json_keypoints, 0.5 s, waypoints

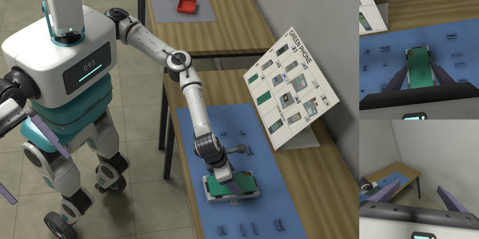R 387 -386 424, 87 -4 -48, -15 -97 -19, 128. L 682 109 52, 36 35 -86, 70 -71 0, 82. Base. Camera 814 -580 1102, -32 57 -75, 82 57 9
{"right": {"points": [281.8, -381.8, 482.6, 397.6, -314.5, 438.4, 375.8, -458.2, 410.4]}, "left": {"points": [638.6, 66.0, 155.4, 717.4, 72.3, 51.7, 645.7, 144.8, 51.7]}, "base": [0.0, 0.0, 0.000]}

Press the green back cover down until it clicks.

{"right": {"points": [281.9, -381.8, 482.6, 397.6, -314.5, 438.4, 375.8, -458.1, 410.3]}, "left": {"points": [638.6, 66.1, 155.2, 701.3, 88.5, 51.5, 661.6, 128.7, 51.5]}, "base": [-0.7, 0.0, 0.000]}
